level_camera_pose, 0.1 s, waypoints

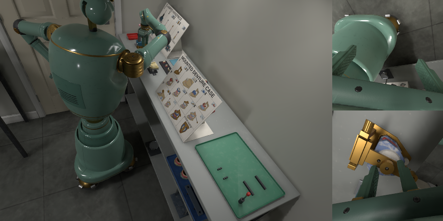R -68 786 1404, 1 100 0, -45 0 -89, 35. L -601 1094 1151, 19 96 -19, 23 15 96, 110. Base. Camera 1744, 8 72 68, 99 -11 0
R483696601501600500455500411035 L350773538519596481523515596110 B500500500

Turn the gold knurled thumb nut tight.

R483696601501600500542499409035 L350773538520596481523514596110
